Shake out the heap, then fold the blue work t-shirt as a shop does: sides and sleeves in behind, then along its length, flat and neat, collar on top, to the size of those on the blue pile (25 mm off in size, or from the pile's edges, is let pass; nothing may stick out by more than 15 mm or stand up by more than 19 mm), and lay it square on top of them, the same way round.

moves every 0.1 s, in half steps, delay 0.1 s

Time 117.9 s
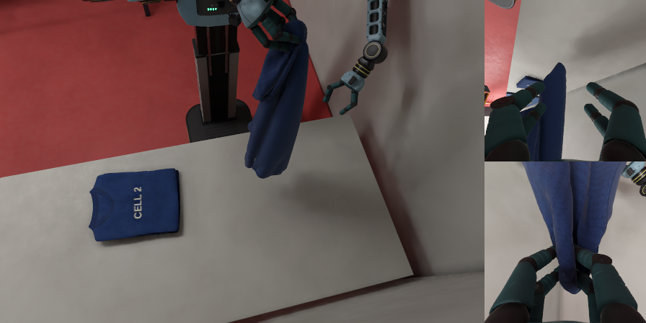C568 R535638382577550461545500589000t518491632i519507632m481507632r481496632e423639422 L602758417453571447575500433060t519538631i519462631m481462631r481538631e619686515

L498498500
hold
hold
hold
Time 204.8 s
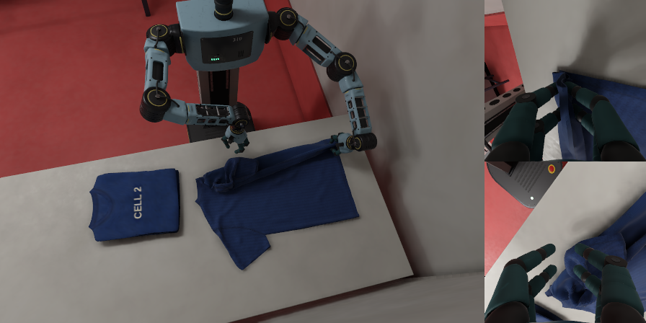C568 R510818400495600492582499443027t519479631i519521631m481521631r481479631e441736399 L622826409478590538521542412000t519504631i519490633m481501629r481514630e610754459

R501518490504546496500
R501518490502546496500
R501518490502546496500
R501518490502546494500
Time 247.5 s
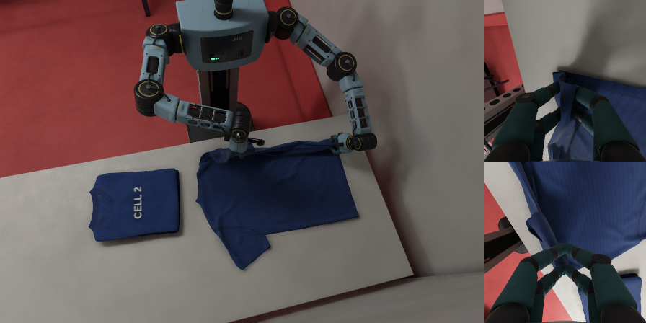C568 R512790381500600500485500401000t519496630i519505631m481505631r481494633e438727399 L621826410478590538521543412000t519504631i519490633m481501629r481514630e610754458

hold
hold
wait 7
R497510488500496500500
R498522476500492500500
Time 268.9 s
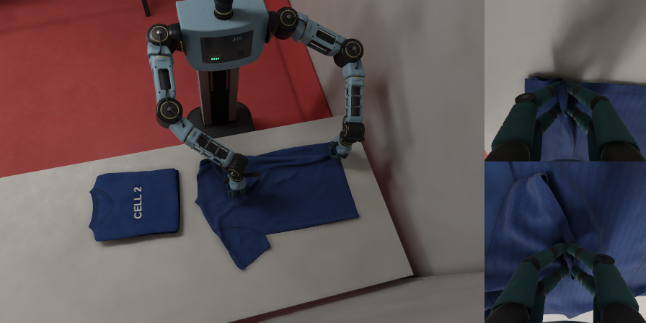C568 R512831356502599490523490403000t519494632i519509632m481514630r481498630e449755401 L624832401500600500523500403000t519506632i519490632m481491633r481507632e618751473

R497462508 L496472506
R496462506 L496472506
R498462506 L497474508
R496462506 L497474508
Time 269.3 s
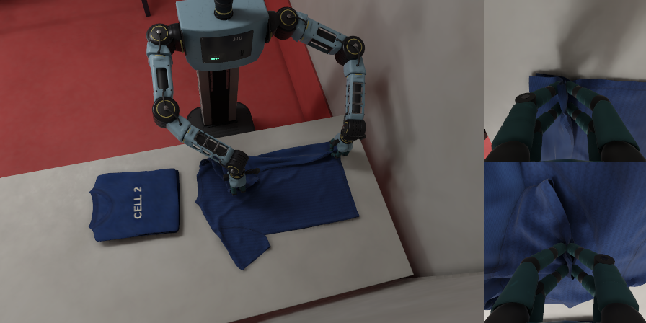C568 R512825357502599490523490403000t519494632i519509632m481514630r481498630e447752400 L624828401500600500523500403000t519506632i519490632m481491633r481507632e618750475

R496462506 L497474508
R496462506 L496474506
R498472504 L498480504
R498484504
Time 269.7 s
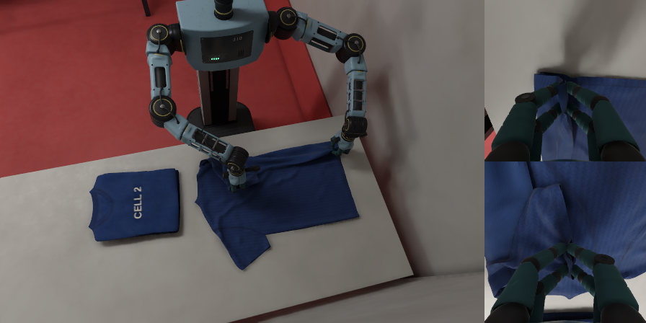C568 R512819358502599490523490403000t519494632i519509632m481514630r481498630e445749400 L624824402500600500523500403000t519506632i519490632m481491633r481507632e619748476

L498494502
hold
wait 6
R497480510 L496488502
R495460520e488476495 L496478502
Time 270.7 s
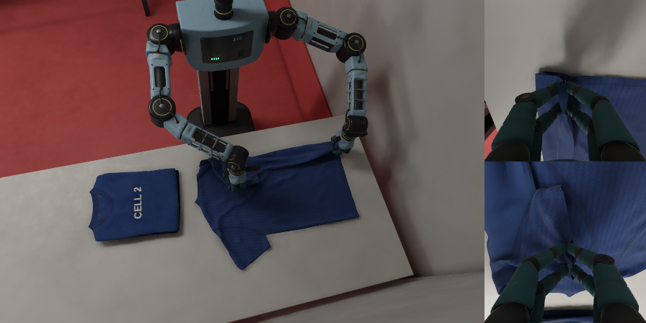C568 R512818358502599490523490403000t519494632i519509632m481514630r481498630e444748400 L624823402500600500523500403000t519506632i519490632m481491633r481507632e619748477

R494442526 L496468502
R492436530 L496466502
R494436530 L494466502
R494436530 L494466502
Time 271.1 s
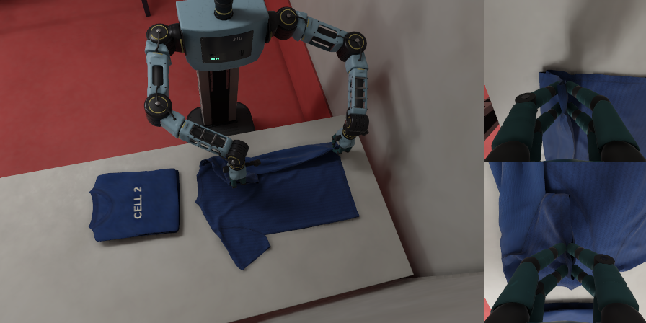C568 R512811361502599490523489403000t519494632i519509632m481514630r481498630e441744399 L623819402500600500523500403000t519506632i519490632m481491633r481507632e620747478

R496436528 L496466502
R494436530 L496466502
R494434528 L496464502
R494436530e490468499 L494464502e500498498
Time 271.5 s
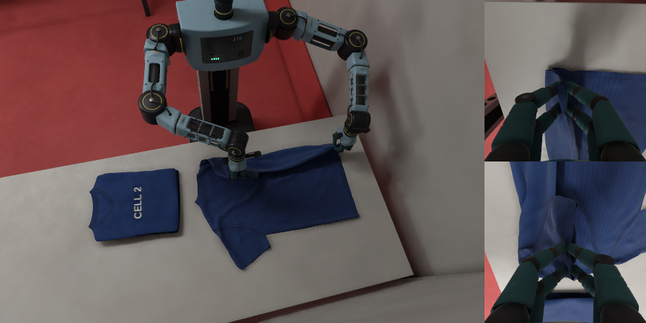C568 R511801365502599490523489403000t519494632i519509632m481514630r481498630e438740399 L623814402500600500523500403000t519506632i519490632m481491633r481507632e620746478

R494434530 L494464502e500492496
R494436530 L496466502e500492494
R494436526 L496464500e500488494
R496436524 L496462498
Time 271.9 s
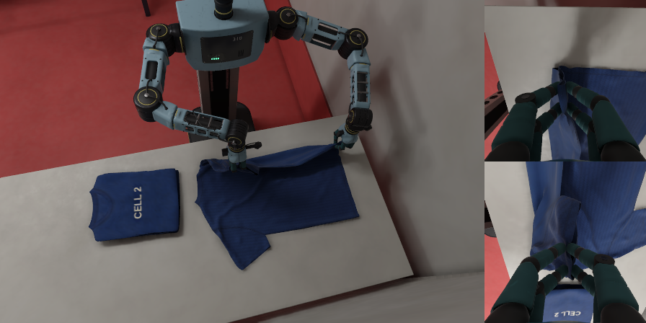C568 R511791370502599490523489403000t519494632i519509632m481514630r481498630e436735399 L622809402500600500523500403000t519506632i519490632m481491633r481507632e620744479

R497434518498500500500 L496458494496500500500
R497432514 L499454492494500500500
R497432508496500500500 L499448490490500497500
R498430504496500500500 L499444488488500497500
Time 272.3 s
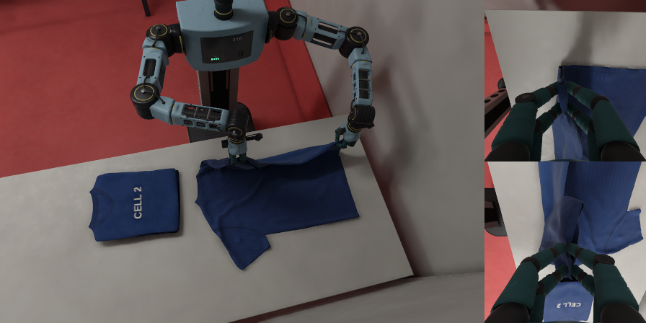C568 R511780372502599489523489403000t519494632i519509632m481514630r481498630e435731399 L622803401500600498523498403000t519506632i519490632m481491633r481507632e621743479

R500432502494500500500 L499444486488500497500
R500430500494500498500e506464506 L499444484488500497500
R500432500494500498500 L501444484488500497500
R498430502494500498500 L501442484488500497500
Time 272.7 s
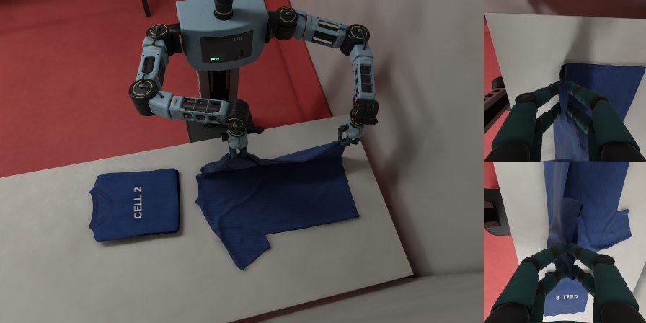C568 R511770373503599486523486404000t519494632i519509632m481514630r481498630e436726400 L623795399501600492523492403000t519506632i519490632m481492633r481507632e621741480

R498430502 L501442484488500497500
R500430502494500500500 L501442484488500497500i500540472
R500430500494500500500 L499444484488500497500
R500434500494500498500 L499446486490500497500
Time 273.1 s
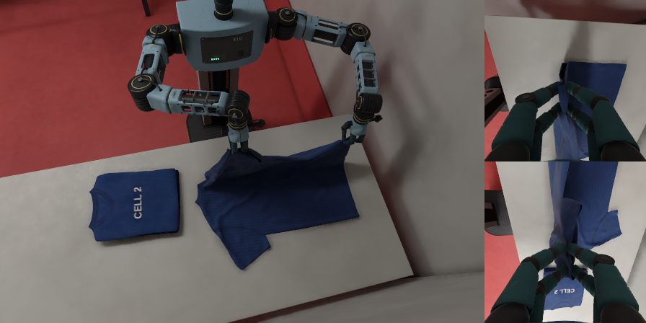C568 R511759372504599484523483404000t519494632i519509632m481514630r481498630e436721401 L623786396503599486523485404000t519506632i519490632m481492633r481507632e621739480

R498452500 L499460490492500497500
R498472502
hold
hold
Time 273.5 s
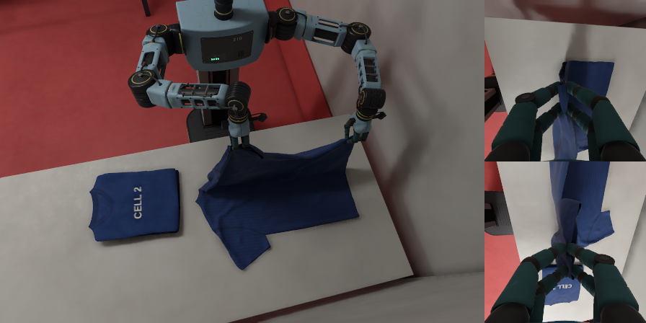C568 R511751372505598481523481405000t519494632i519509632m481514630r481498630e437717402 L623779394504598481523481405000t519506632i519490632m481492633r481507632e621738480

hold
hold
hold
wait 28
R493508518 L495506512498500498500
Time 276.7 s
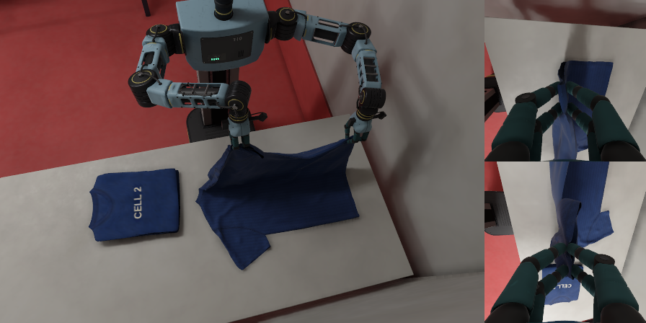C568 R511750372505598481523481405000t519494632i519509632m481514630r481498630e437717402 L623779394504598481523481405000t519506632i519490632m481492633r481507632e621738480

R490518531 L494516524496500498500
R489526543 L492524534494500498500
R487528549 L492528538494500500500
R489528551e480506499 L492530538494500500500
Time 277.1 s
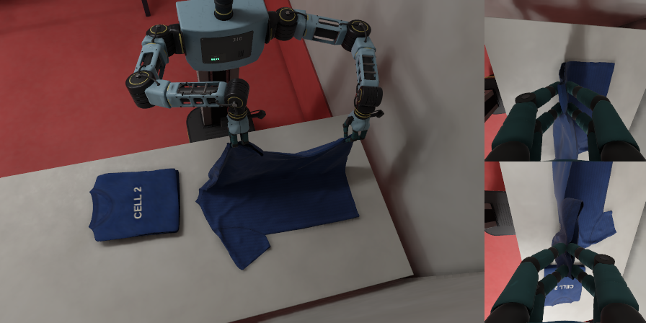C568 R510753376505598481523480405000t519494632i519509632m481514630r481498630e435718402 L623782397505598479523478405000t519506632i519490632m481492633r481507632e621738483

R489530551500500500500 L492530536494500500500
R489530549 L492530536494500498500
R487530551 L490530535494502498500
R487530551 L490530537494502498500
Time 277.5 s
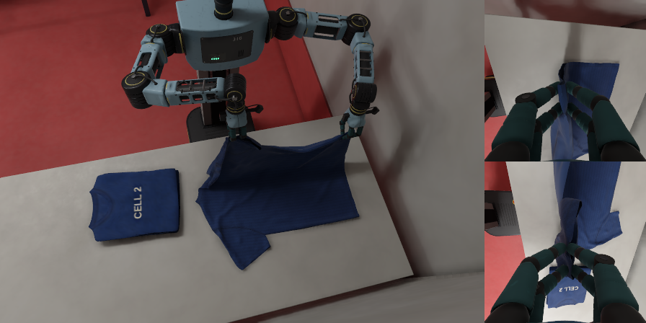C568 R509758384505598480523480405000t519494632i519509632m481514630r481498630e432719402 L622787402506597476523475406000t519506632i519490632m481492633r481507632e622739491

R487530551 L490530537494500500500
R487530551 L492530538494500500500
R487530549 L492530538494500500500
R487530549 L492530536494500498500
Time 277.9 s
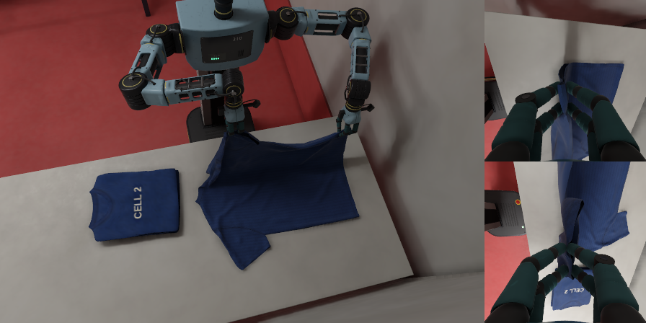C568 R507763392505598480523480405000t519494632i519509632m481514630r481498630e429721401 L621792407507596472522472407000t519506632i519490632m481492633r481507632e622739498

R489530549 L492530536494500498500
R489530549 L492530536494500498500
R489530549 L492530536494500500500m500539471
R489532547502500500500e498506500 L492530536
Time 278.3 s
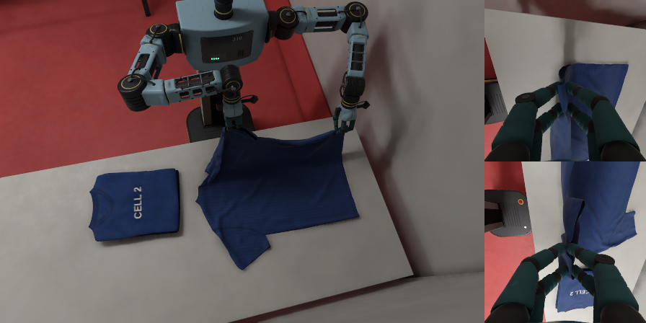C568 R506768399505598480523480405000t519494632i519509632m481514630r481498630e428723401 L620797413508595469522468408000t519506632i519490632m481492633r481507632e622738505

R489534545504500502500e498508498 L492530534
R489536541506500502500e500510498 L492532534
R489538539508500503500e500516496 L492534532
R489538539e498518496 L492534532
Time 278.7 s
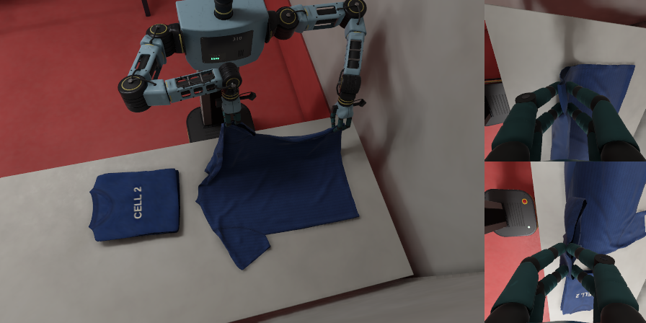C568 R505773406504598482523482404000t519494632i519509632m481514630r481498630e428724401 L619802418508594468522467408000t519506632i519490632m481492633r481507632e620737510

R489538539506500500500e498518496 L492534532
R489538539506500500500e502514498 L492532532
R489538539508500501500 L492532532
R491538540 L492534532
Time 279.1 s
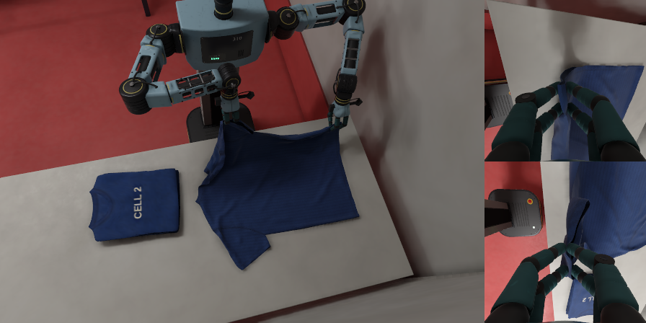C568 R503779412503599485523485404000t519494632i519509632m481514630r481498630e428727400 L618808423508594468522467408000t519506632i519490632m481492633r481507632e620736514

R491538540506500500500 L492534532
R489540539506500502500 L492534532
R489538539508500503500 L492532530
R490538537 L492532530
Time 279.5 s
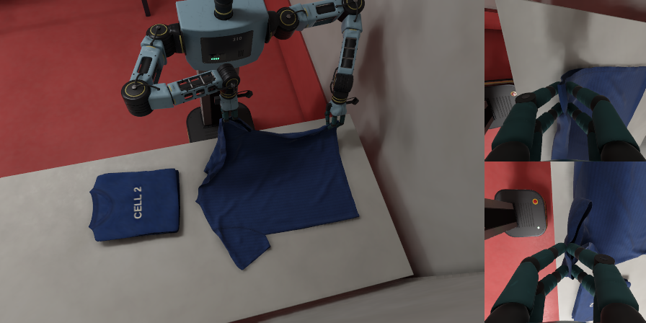C568 R502786418502599488523488403000t519494632i519509632m481514630r481498630e428729400 L617813427508594468522467408000t519506632i519490632m481492633r481507632e619736517

R490538537506500500500 L492532530
R492538536 L494530528
R492536536 L494530526
R492536534 L494528524
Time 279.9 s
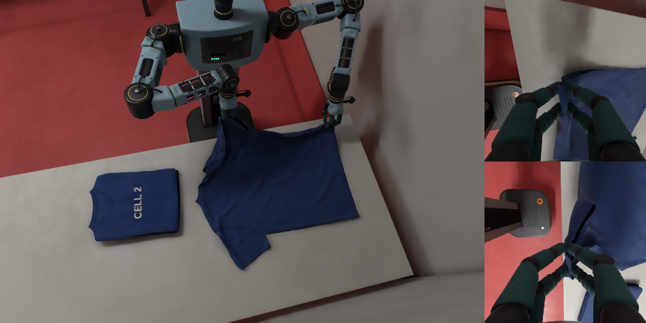C568 R501792424502600491523491403000t519494632i519509632m481514630r481498630e430733399 L617819432508594468522467408000t519506632i519490632m481492633r481507632e618735519

R492534532502500500500 L492528524
R490534531 L494526524
R492532530 L495524520
R493522522 L495518516
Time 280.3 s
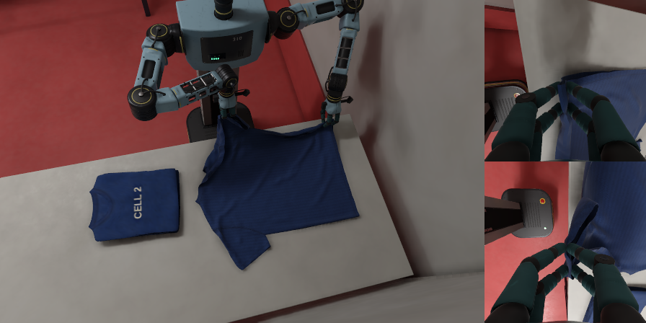C568 R500798429502600492523492403000t519494632i519509632m481514630r481498630e431735399 L616823435508594468522467408000t519506632i519490632m481492633r481507632e618735520

hold
hold
hold
R498500502
hold
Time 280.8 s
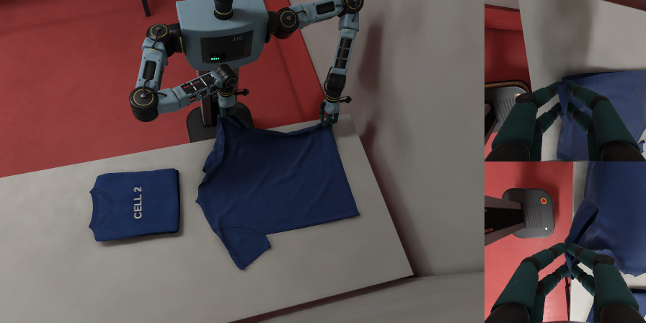C568 R500800431502600492523492403000t519494632i519509632m481514630r481498630e432737399 L616825436508594468522467408000t519506632i519490632m481492633r481507632e617734520

hold
hold
L498498500
L500498500
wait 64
R498500500 L498498500
R498500498 L498498496 B498500500
R500500494 L501498492 B496500500
R501498490 L501498490 B494500500
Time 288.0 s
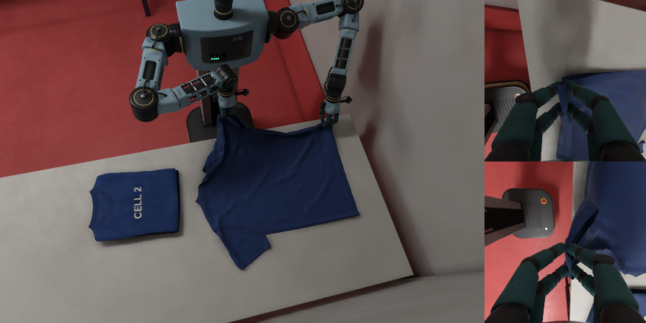C568 R500800431502600492523492403000t520494632i519509632m481514630r481498630e432737399 L616825436508594468522467408000t519506632i519490632m481492633r481507632e617735520

R501498486 L501498486 B493500500
R501498482 L503498482 B492500500
R503500478 L503498478 B491500500
R504500474 L504498474 B489500500
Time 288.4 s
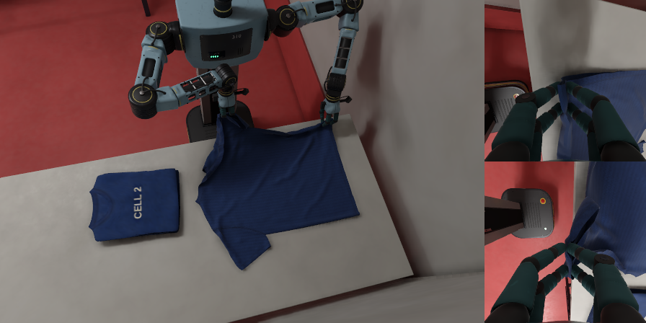C568 R500800431502600492523492403000t520494632i519509632m481514630r481498630e430737402 L616825437508594468522467408000t519506632i519490632m481492633r481507632e618736521

R506500470 L506498472 B488500500
R506498468 L506498468 B487500500
R506498466 L506498466 B486500500
R506498462 L506498462 B485500500
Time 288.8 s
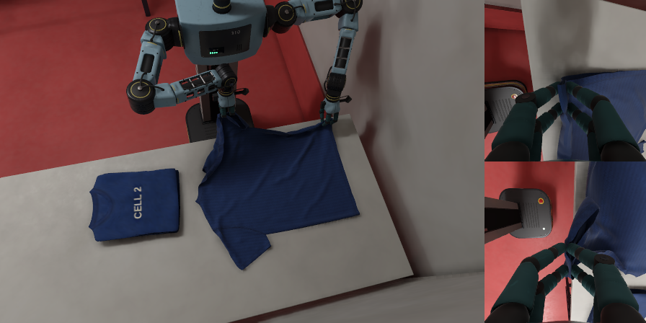C568 R500800432501600492523492403000t520494632i519509632m481514630r481498630e428737407 L616825437508595468522467408000t519506632i519490632m481492633r481507632e618737522

R507500460 L506498462 B484500500
R507500460 L507498460 B484500500
R507500458e496496500 L509498458 B484500500
R509498456e498492500 L509498456 B484500500
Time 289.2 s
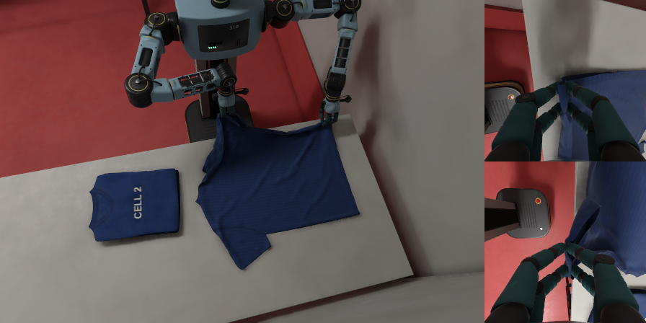C568 R500800432501600492523492403000t520494632i519509632m481514630r481498630e426737414 L616825437507595468522467408000t519506632i519490632m481492633r481507632e617739523

R509498456 L507498456 B483500500
R509498458 L507498456 B483500500
R507498460 L509496458498500498500 B484500500
R507498458 L509496458 B484500500
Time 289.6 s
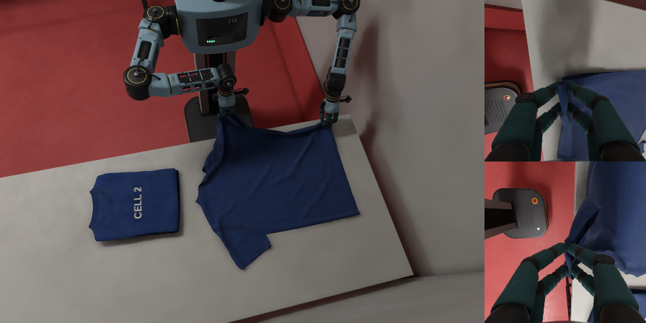C568 R500800432501600493523492403000t520495632i519509632m481514630r481498630e424737421 L616825437507595468522468408000t519506632i519490632m481492633r481507632e617741524

R507500458 L509498458 B484500500
R507500460 L507498460 B485500500
R506498464 L506496464 B487500500
R506498466 L506498466 B487500500
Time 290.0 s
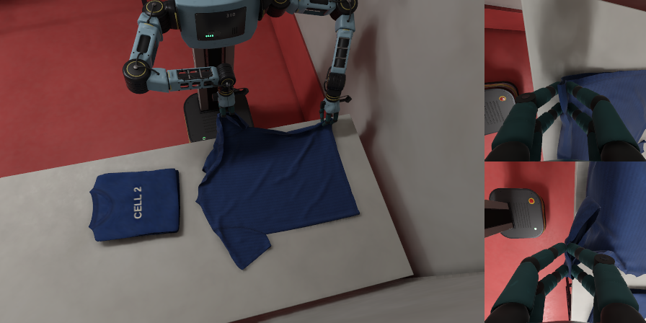C568 R499800432501600493523492403000t520495632i519509632m481514630r481498630e423737427 L616825437508594468522467408000t519506632i519490632m481492633r481507632e615743525

R506500468 L506498468 B488500500
R506500472 L504498472 B489500500
R504498476 L504496476 B491500500
R503498478 L503498478 B492500500
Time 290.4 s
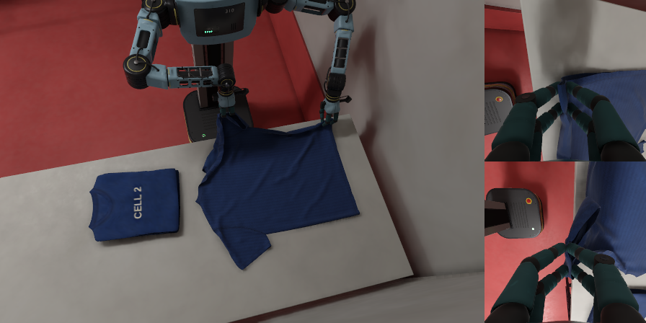C568 R500800432501600492523492403000t519495632i519509632m481514630r481498630e423737432 L616825437508594468522467408000t519506632i519490632m481492633r481507632e614745526

R501500482 L501498482 B494500500
R501500486 L501498486 B495500500
R501500490 L501498490 B497500500
hold
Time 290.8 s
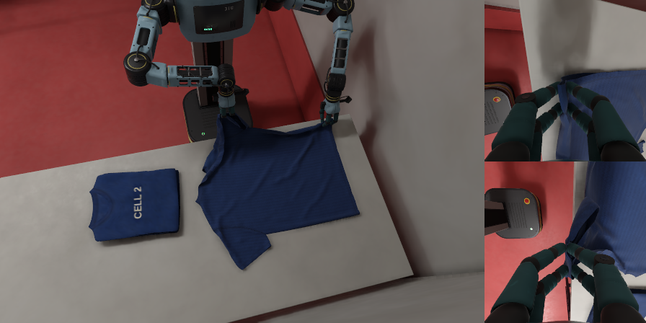C568 R500800431502600492523492403000t519495632i519509632m481514630r481498630e423737435 L616825436508594468522467408000t519506632i519490632m481492633r481507632e613746526

hold
hold
hold
hold
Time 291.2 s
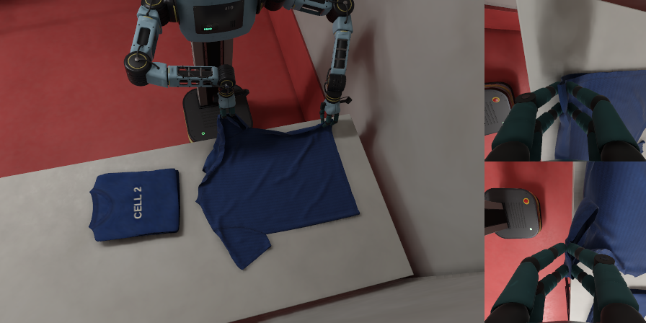C568 R500800430502600492523492403000t519495632i519509632m481514630r481498630e423737435 L616825436508594468522467408000t519506632i519490632m481492633r481507632e613746525

hold
hold
hold
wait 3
R497508508496500500500 L498500504498500500500
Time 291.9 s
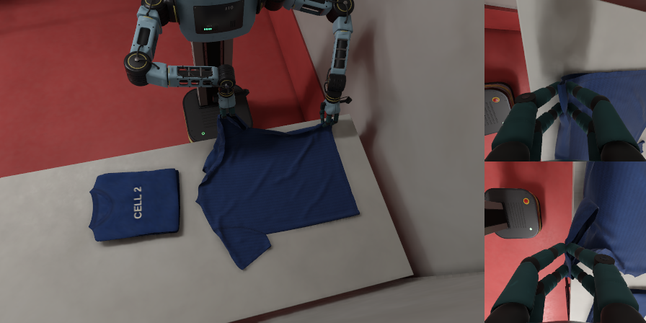C568 R500800431502600492523492403000t519495632i519509632m481514630r481498630e423737435 L616825436508594468522467408000t519506632i519490632m481492633r481507632e613746525

R497518514490500497500 L496500504494500500500
R497526520486500497500 L496502506492500497500
R496528524486500495500 L495502508492500497500
R494528524486500495500 L495504508492500497500
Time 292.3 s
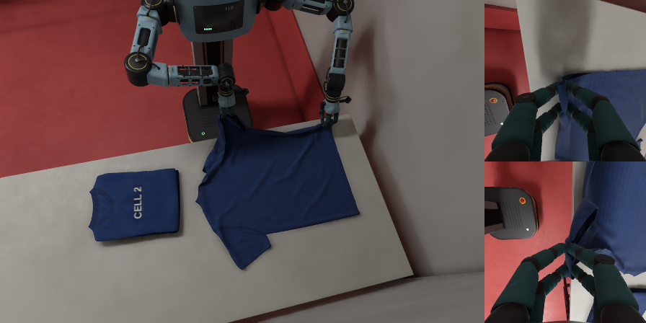C568 R500803432502599487523487404000t519495632i519510632m481514630r481498630e423738435 L616826436509593465522464409000t519506632i519490632m481492633r481507632e613746526

R494530524486500495500 L497504508492500497500
R495528522484500495500 L498504506492500497500
R496530524484500495500 L498502506492500499500
R496528524484500497500 L495504508492500499500
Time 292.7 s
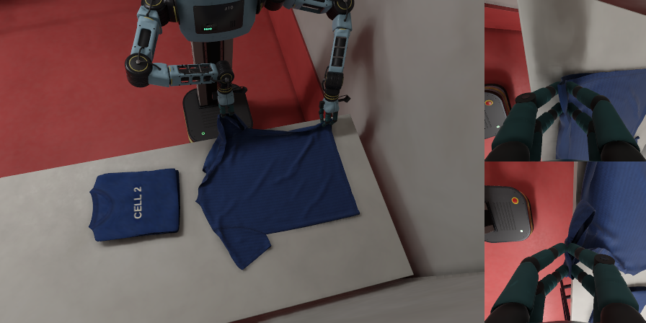C568 R499807435505598479523479405000t519495632i519510632m481514630r481498630e422740435 L616826437510592462521460411000t519506632i519490632m481492633r481507632e613745528

R496530524486500497500 L495504508492500499500
R496530524486500497500 L497504508492500497500
R496530524484500495500 L495502508490500497500
R497528522484500495500 L495502508490500497500
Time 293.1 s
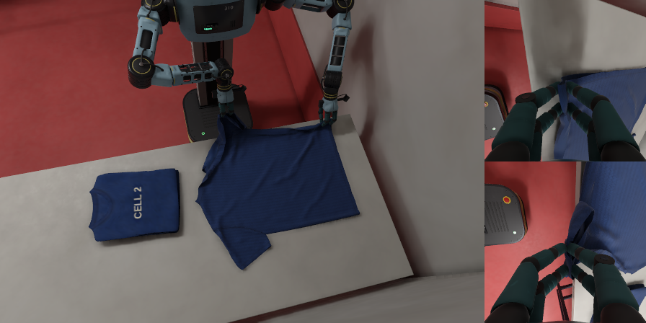C568 R499812439506596472522471407000t519495632i519510632m481514630r481498630e423742435 L616827438510590458521456412000t519506632i519490632m481492633r481507632e613745530

R494528524484498495500e514512501 L495504508492500497500
R494528524484500495500e520512501 L497504508492500497500
R496530524484500497500 L497504508492500497500
R497530522484500497500 L497504508492500499500
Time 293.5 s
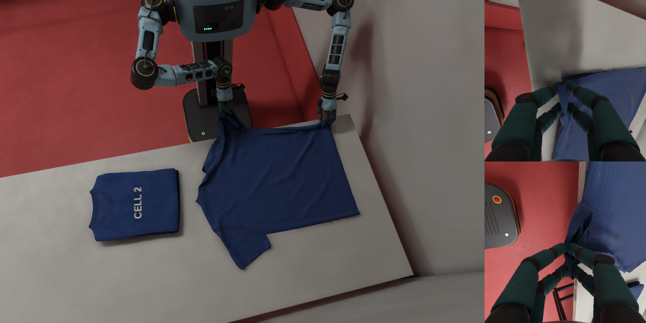C568 R499817442509593463521462410000t519495632i519510632m481514630r481499630e425744435 L615828439511588454521452415000t519506632i519490632m481492633r481507632e613745532

R497528522486500497500 L496502506492502499500
R497520518
R497510510494500498500
L498500504498500498500
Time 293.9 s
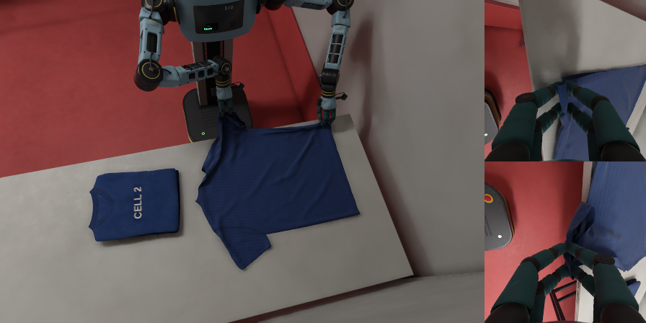C568 R499821445510590457521456413000t519495632i519510632m481514630r481499630e429747436 L615829439511586450520449416000t519506632i519490632m481492632r481507632e613744534

hold
R498500502 L498498502
hold
hold
hold
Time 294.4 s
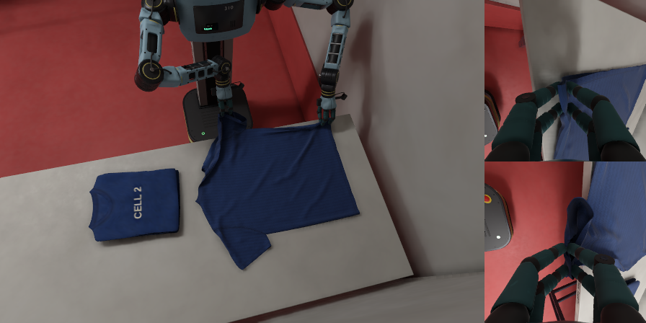C568 R499821445510589456521455413000t519495632i519510632m481514630r481499630e429748436 L615829439512586450520449416000t519506632i519490632m481492632r481508632e613744534

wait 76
Ri500460471
hold
hold
hold
hold
hold
hold
hold
